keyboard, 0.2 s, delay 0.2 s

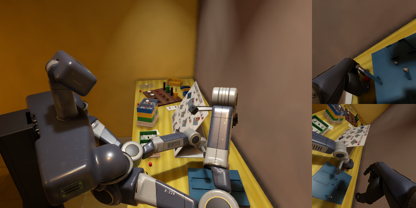R 256 474 647, 23 97 -6, 22 1 98, 39, tips 15 9 124, 15 84 125, 6 43 74, -10 40 66, -22 39 60. L 298 774 802, 14 99 3, -97 14 -22, 13, tips 15 -27 124, 15 -66 126, 6 -44 74, -10 -40 66, -22 -39 60. Base. Camera 795, -1 46 89, 100 2 0

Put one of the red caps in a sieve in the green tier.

R> x1 L> f1 s1 x10 thumb 0 -2 0 index 1 3 0
